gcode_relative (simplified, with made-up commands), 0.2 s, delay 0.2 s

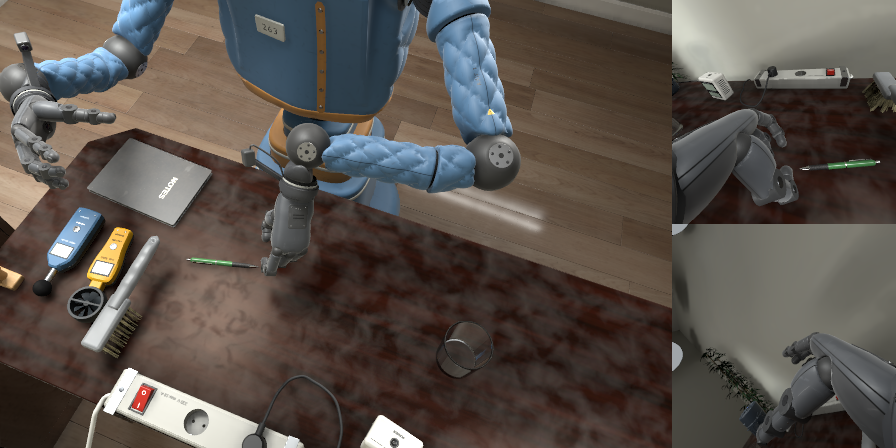R 579 -149 1056, -5 100 4, 97 4 24, 96, tips 17 -13 122, 29 106 124, 6 107 125, -18 107 121. L 543 104 818, 11 -40 -91, -84 -52 13, 16, tips 18 -23 107, 26 -69 109, 6 -44 75, -13 -40 67. Camera 881 339 1613, -48 -15 -87, -35 93 3

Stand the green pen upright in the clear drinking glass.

T2 G91 G1 X7.2 Y-17.4 Z-20.1 A0.0 B0.0 C0.0 S16.3
